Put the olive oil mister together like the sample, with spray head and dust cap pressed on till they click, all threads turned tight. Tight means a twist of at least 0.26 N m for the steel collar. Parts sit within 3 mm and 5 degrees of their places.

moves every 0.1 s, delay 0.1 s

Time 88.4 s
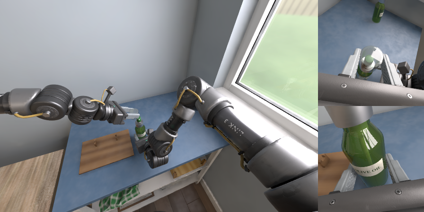C542 R470641351454534582587500549055e528557329 L472598349563558552564500423040e370540294

L504501502
hold
L500500499
hold
hold
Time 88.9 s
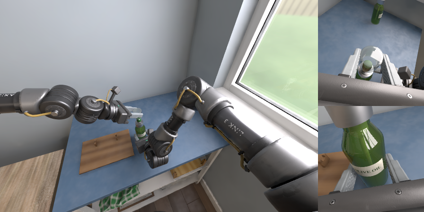C542 R470641351454534582587500549055e529557329 L473599350563557552564500423040e371541296

hold
L499500500
hold
hold
L500500499
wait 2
L500509500
L501517500
L501522500
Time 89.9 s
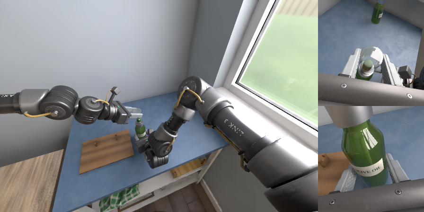C542 R470641351454534582587500549055e529557330 L473601350563557552564500423040e371544296

L500520500
L500516499
L500510499e501504501
L500505499e501501501
L500502500
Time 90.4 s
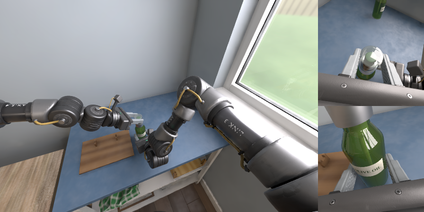C542 R470641351454534582587500549055e529557330 L473608350563557552564500423040e371548297

hold
hold
hold
L499507499
L499512499
L498516499
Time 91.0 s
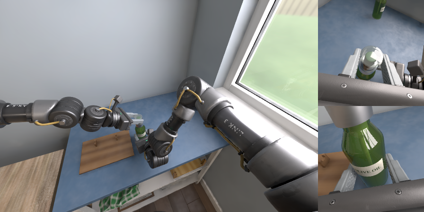C542 R470641352454534582587500549055e528557330 L473609350564556553564500423040e371550296

L498520498
L498520499
hold
L498515499
L499510499
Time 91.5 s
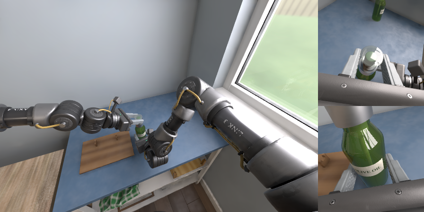C541 R470641352454534582587500549055e528557330 L473609351565554554564501423040e370552296

L499504499
L499500499497500503500
L499499499
hold
hold
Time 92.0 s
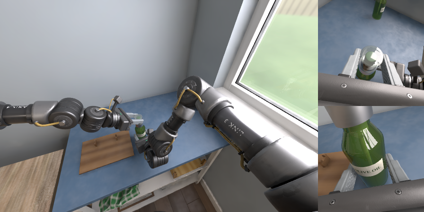C542 R470641351453535581587500549055e529557329 L473609350564556553564500423040e371550296

R501500500501500500515 L500499499499500501516
hold
hold
hold
hold
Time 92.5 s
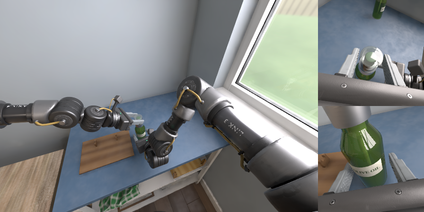C542 R471641351454534582587500549070e528557329 L473609350563557552564500423056e371549297

L500500500
R503498494500500500514 L497497498500500500514
R509496484 L491492493
R516489472 L483486486
R521478463 L476481479e476483475
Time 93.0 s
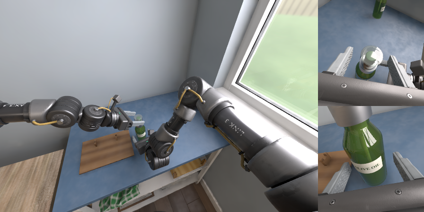C542 R473640347454534582587500549084e534560331 L471607348563557552564500423070e368547293

R523467460 L471478475
R522459462 L470479473
R518460469e542517501 L474484477
R513467477e526509500 L479488482
R507480486 L486493489
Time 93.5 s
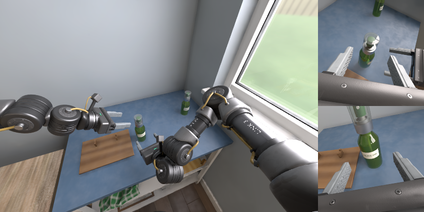C542 R483624330454535582587500549084e557571334 L457597337563557553564500423070e355541278

R503491494
hold
hold
hold
hold
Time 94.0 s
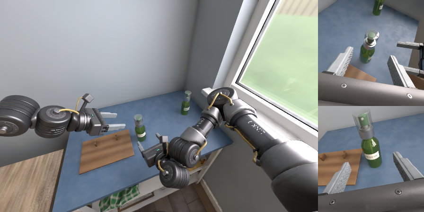C542 R484620327453534582587500549084e559571334 L455596334563557552564500423070e354541276

hold
hold
hold
hold
hold
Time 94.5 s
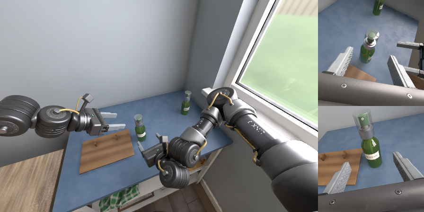C542 R484620327453534582587500549084e559571334 L455596335563557552564500423070e354541276

hold
hold
hold
hold
hold
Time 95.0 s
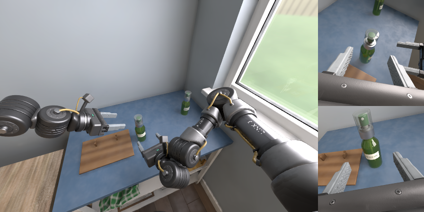C542 R484620327453534582587500550084e559571334 L455596335563557552564500423070e354541276

done
